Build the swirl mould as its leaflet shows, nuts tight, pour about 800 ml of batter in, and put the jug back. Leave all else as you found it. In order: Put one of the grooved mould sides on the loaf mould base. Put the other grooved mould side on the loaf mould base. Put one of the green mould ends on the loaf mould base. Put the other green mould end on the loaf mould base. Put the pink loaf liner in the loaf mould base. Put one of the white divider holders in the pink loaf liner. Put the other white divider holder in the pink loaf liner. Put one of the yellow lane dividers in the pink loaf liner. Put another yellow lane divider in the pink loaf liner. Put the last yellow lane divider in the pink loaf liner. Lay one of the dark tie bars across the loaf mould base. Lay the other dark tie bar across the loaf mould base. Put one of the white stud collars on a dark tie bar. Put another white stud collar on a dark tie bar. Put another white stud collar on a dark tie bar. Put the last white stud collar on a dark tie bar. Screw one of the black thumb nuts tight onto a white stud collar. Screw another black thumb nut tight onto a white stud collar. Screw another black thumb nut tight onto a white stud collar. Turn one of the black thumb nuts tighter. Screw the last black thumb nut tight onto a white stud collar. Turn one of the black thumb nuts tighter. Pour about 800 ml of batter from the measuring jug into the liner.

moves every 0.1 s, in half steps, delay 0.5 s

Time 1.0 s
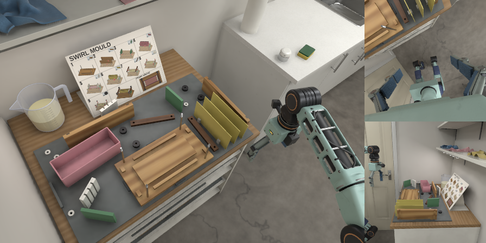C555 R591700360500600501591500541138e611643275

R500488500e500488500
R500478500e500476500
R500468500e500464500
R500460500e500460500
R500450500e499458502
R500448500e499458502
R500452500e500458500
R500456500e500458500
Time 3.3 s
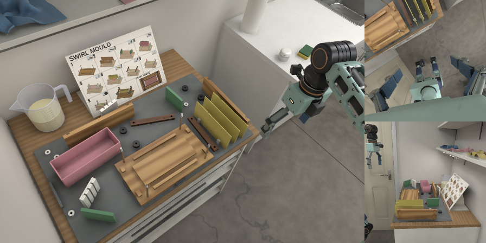C555 R591662360500600501591500541138e611607275

R500470500e501458498
R500480500e501470498
R500492500
hold
hold
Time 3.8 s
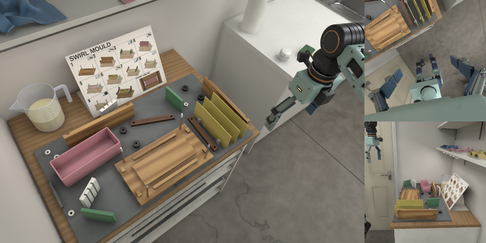C555 R591650360500600501591500541138e611593275

hold
hold
hold
B503502502
B509507505
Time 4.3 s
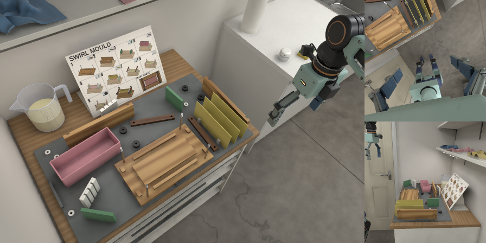C555 R591647360500600501591500541138e611589275

B516514508
B522519511
B528524514
B533528517
B537532519
B540534521
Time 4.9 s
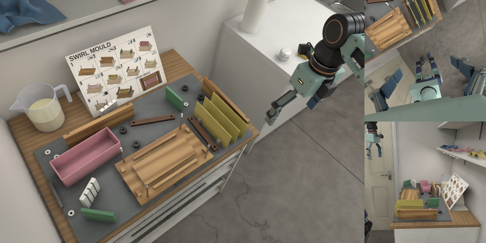C555 R588647361500600501591500542138e609589276

B543536522
B543537522
B543537522
B542536522
B539534521
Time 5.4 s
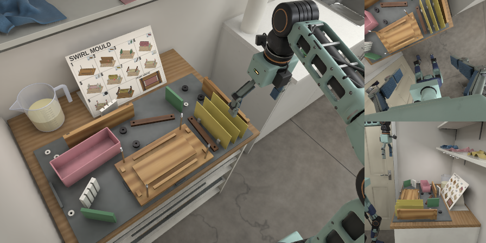C555 R561647368500600501588500547138e589589284

B537532519
B532528517
B526522514
B520517511
B515512507
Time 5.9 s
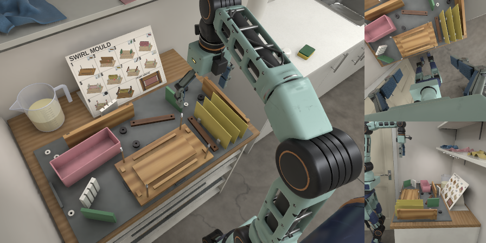C555 R524647376500600501584500554138e559589294

B508506504
hold
hold
hold
hold
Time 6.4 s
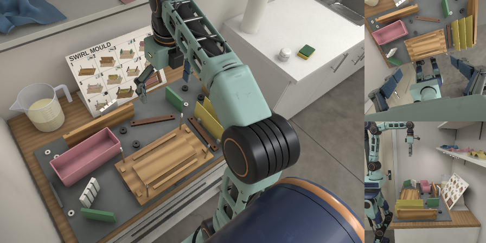C555 R500647379500600501581499559138e538589299

hold
hold
R488514506500508500460
R472530514500518500460
R454548525500530500460
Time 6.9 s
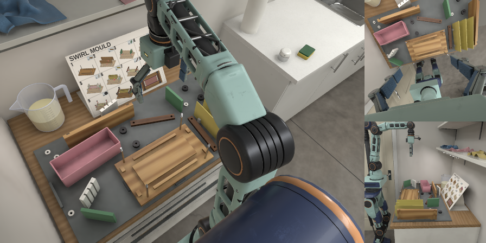C555 R498647379500600501581500559138e535589300

R442562534500540500460
R434574538500546500460
R431576539500546500460
R430576537502546501460
R429578539502548501472
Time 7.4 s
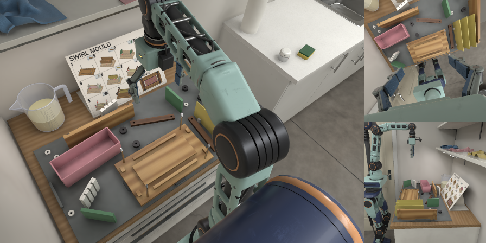C555 R494651381500600501586500552124e534590302

R427578541502548501500
R427578541502548501500
R429576539502548501500
R429576539502548501500
R427578541503550502500
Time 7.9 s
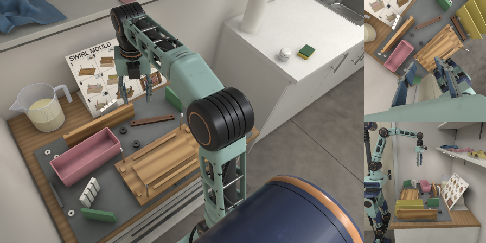C555 R474673392500600500600500507046e522596319

R429578542504548501500
R427578541502548501500
R429576539502548501500
R431578539502546501500
R435580537503542502500
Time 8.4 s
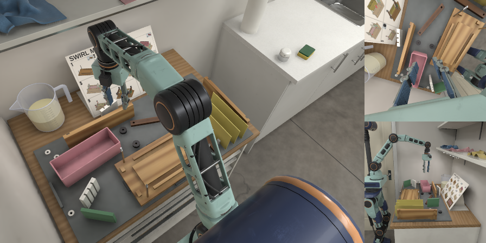C555 R457692402500600499594499467046e509606331

R449586529503534502500
R466582519502524501500
R483564512502512501500
R495542506
R500520500
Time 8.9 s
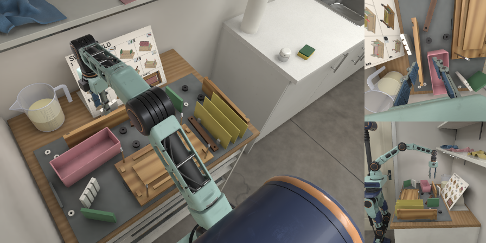C555 R438713412501600499571499429046e492627343

hold
R499498502502500501500
hold
R500502500500500500486
R503514500
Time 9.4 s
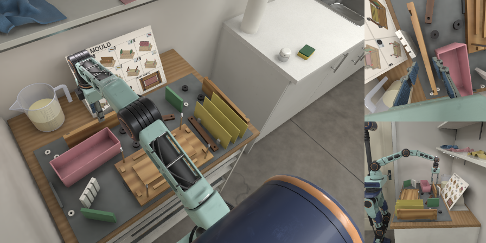C555 R432730416500600500560500420046e485643349

R504528498500500503500
R504538498
R501540498
R500538500
R500528500
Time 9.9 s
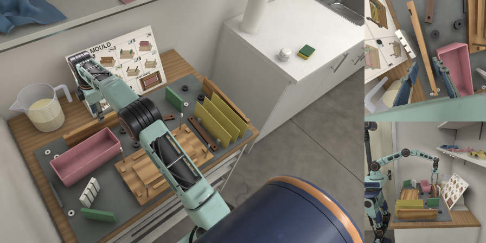C555 R432731416500600501560501420038e485643348

R500514500
hold
hold
R500500500500500500468
hold
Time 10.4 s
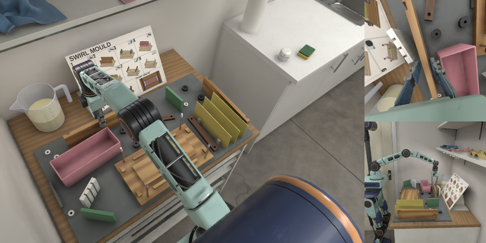C555 R432741416499600501560501420032e485644349

hold
hold
hold
hold
hold
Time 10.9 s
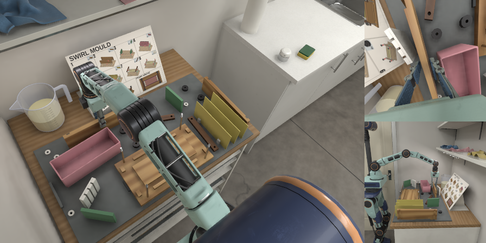C555 R432741416499600501560501420021e485645349

hold
R500480500
R500458500
R500428500
R501404498
R505390496
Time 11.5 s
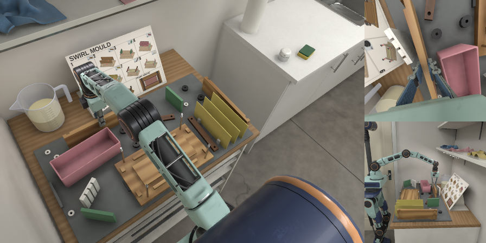C555 R432741416499600501559501420017e485645349

R516390489
R537404477
R557416467
R575442456
R588464448
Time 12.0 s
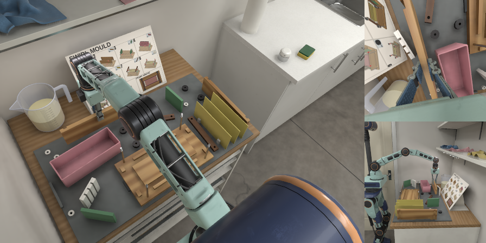C555 R432728416499600501560501420017e486639347

R593486445
R595496443
R596500442
R595498443
R595498443
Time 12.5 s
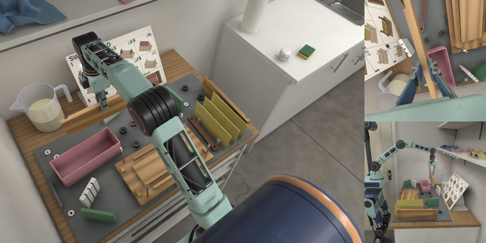C555 R444705409498600502560502420017e496619338

R596498442
R595498443
R595500443
R593504445
R592510444
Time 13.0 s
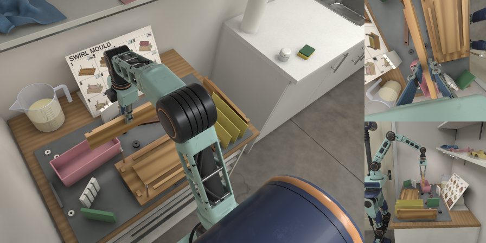C555 R471704392498600502560503420017e516598319

R583528449498502499500
R572546457
R554564468
R536574479
R518580489
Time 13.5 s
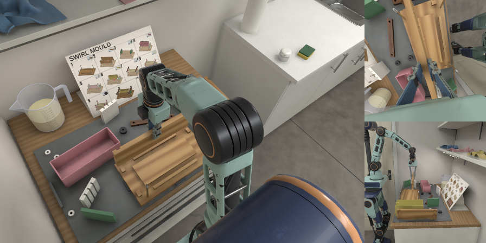C555 R494704378498600502560502420017e528591307

R509578494
R502558497
R501536498
R500518500
hold
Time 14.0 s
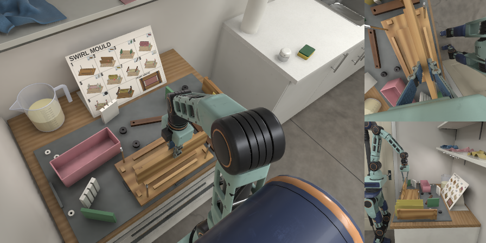C555 R511719367499600501559502419017e533590304

hold
hold
R501500498
R501504496503498500500
R501510496
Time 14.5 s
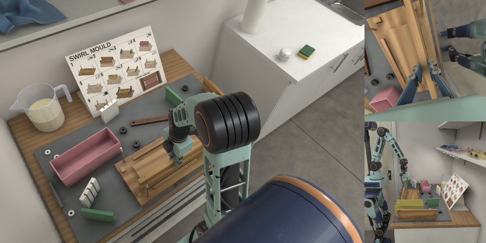C555 R513733366499600501559501419017e527593314

R501512496
R501514498
R501514498
R501508498
hold
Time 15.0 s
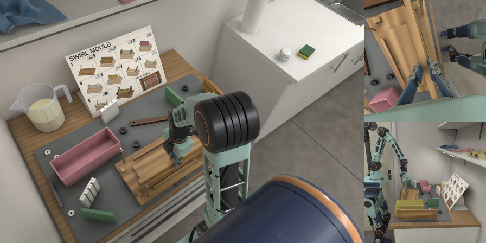C555 R513734366499600502560502420017e527593314

hold
R500504500498500499519
hold
hold
hold
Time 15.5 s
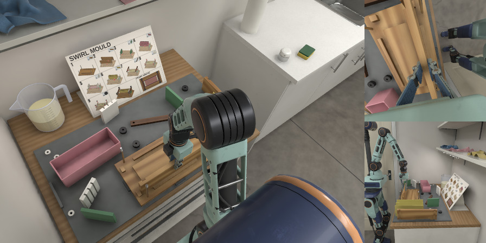C555 R513737366499600502560503420017e526594316

hold
hold
hold
hold
R500482500
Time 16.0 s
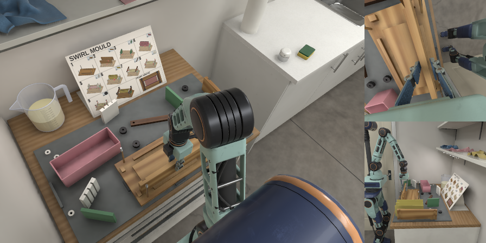C555 R513737366499600502560502420036e525595317

R500462500
R502436501500498500500
R507420510500496500496
R522428534500484500500
R539446559500470500500
R552472578498462499500
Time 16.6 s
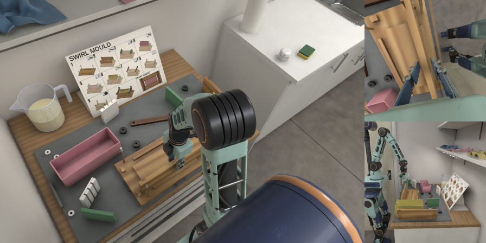C555 R513735366499600502560502420036e526594315

R557490587498458499500
R560500590500456500500
R560500590501454498500
R560500590501454498500e514526568
R558498590501456498500
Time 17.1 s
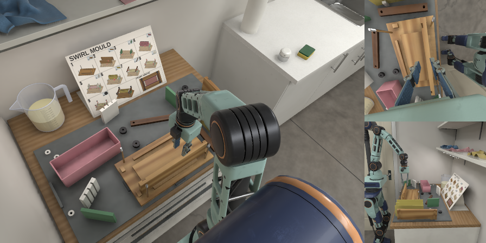C555 R519718374499600502572503430032e533591306

R560498590501456498500
R560498590503454500500
R559500589503456500500
R559500589501456498500
R559500589501456498500
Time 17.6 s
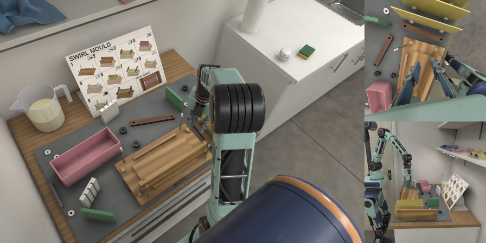C555 R535717398499600501594501465032e533596324

R558498590503456500500
R560498590503456500500
R557500587501456498500
R557506587501456498500
R554514585503458500500
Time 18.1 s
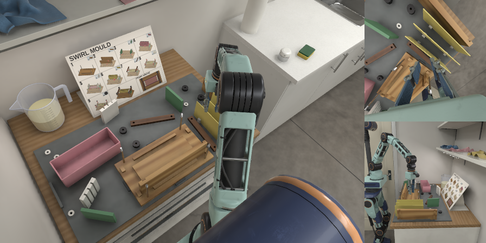C555 R551717422500600500600500506032e540607342

R542532564503468500500
R526546539503482500500
R510544520503492500500
R504534508
R499518502
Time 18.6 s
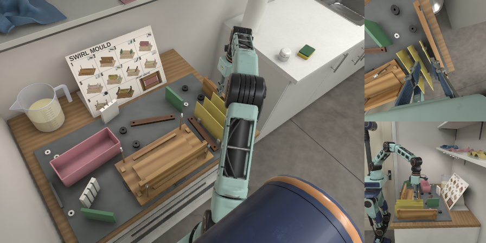C555 R569718448500600500587500549032e553631363

hold
hold
hold
R506510499
R508522499
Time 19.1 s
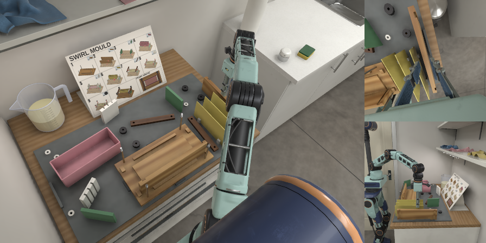C555 R573727453500600501582500557032e555641368

R506532499
R501536498
R498532499
R500522500
R500512500
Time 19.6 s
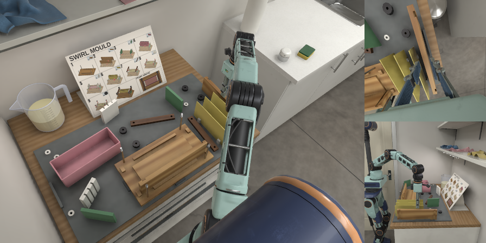C555 R573729453500600501583499557032e555641368

R500504500
hold
R500500500499500502468
hold
hold
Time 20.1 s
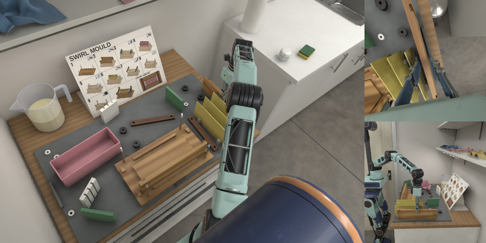C555 R574736453500600501583500556032e556644369

hold
hold
hold
hold
hold
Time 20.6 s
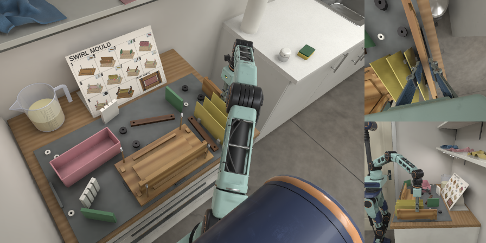C555 R574737453499600500583500556018e556645370

R500482500
R500460500
R499430502
R500408500
R498394499
R493396492500504500500
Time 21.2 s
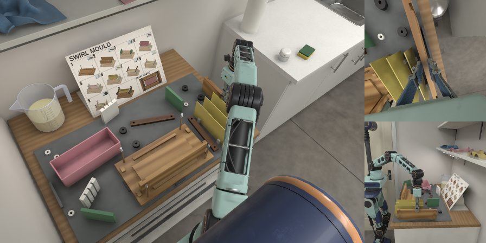C555 R574736453499600500583500556017e556644369

R471408479501516498500
R448430459500528500500
R430454443500538500500
R425474434498544499500
R418484429497546500500
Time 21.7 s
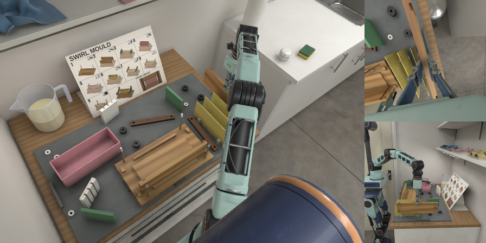C555 R573718453499600500583500556017e556639367

R417486431497546500500
R419484432499544502500
R420484433499544502500
R420484433497546500500
R419486432497546500500
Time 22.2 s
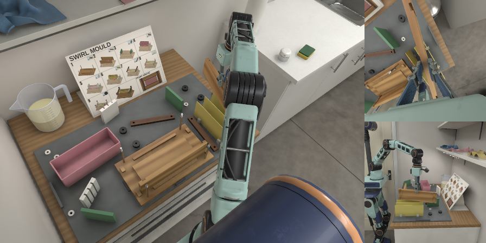C555 R559702442500600502595499531017e546619355

R416486432497546500500
R419486432500546500500
R420486433500546500500
R420484433497546500500
R419484432497546500500
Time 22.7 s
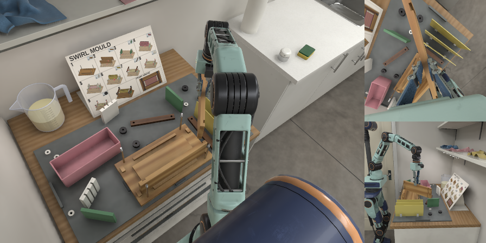C555 R535698422500600501599500484017e533602335

R416488432499546502500
R425502437499542502500
R435518444499536502500
R455548464499524502500
R478570483500512500500
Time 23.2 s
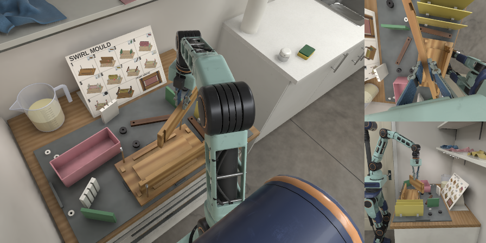C555 R515695406500600501585500447017e528597323

R494584495
R500584500
R501584498
R501576498500500500500
R501558498
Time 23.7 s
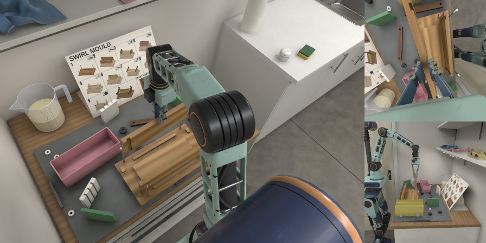C555 R496699391500600501561501421017e524594315

R501538498
R502516501
hold
hold
hold
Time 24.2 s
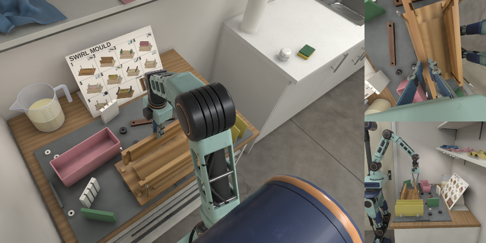C555 R495722390500600501560501420017e518599323

hold
R496500502
R493502502498502499500
R496504502
R499508502
R500512500
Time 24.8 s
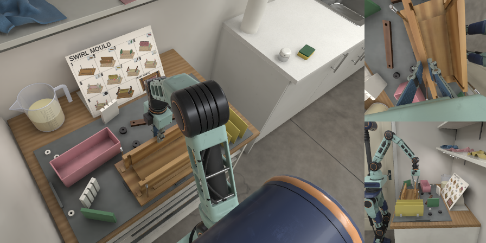C555 R495728390500600501560501420017e517601326

R498512499
R499512502
R500514503
R502512504498500503500
hold
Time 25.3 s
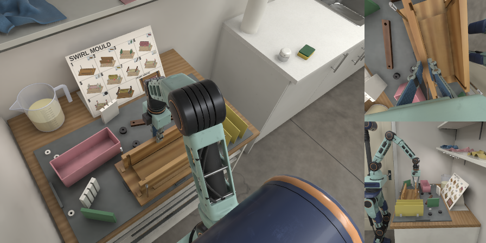C555 R494730390501600500559500419017e516602328

hold
R502504501
R500498500
R497496498
R495496496
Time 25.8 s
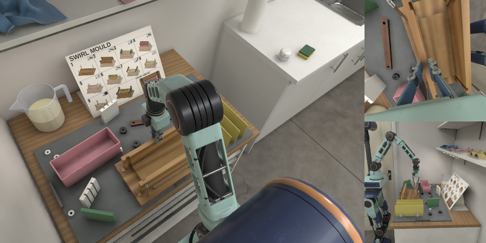C555 R494731390501600500559499419017e515603329

hold
hold
R498502499
R498504499
R498506499
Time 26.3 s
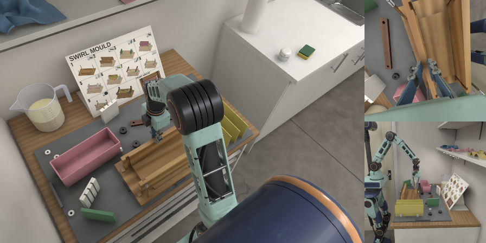C555 R494731390500600500559499419017e515603328

R500506500
R500506500
R500506500
hold
hold
